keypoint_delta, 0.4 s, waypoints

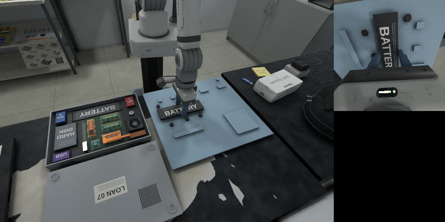R 75 499 448, -1 100 0, -32 0 95, 51. Base. Camera 536, 3 76 65, 100 -3 0

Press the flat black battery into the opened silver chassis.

R464465501510498514493500480 B500500499
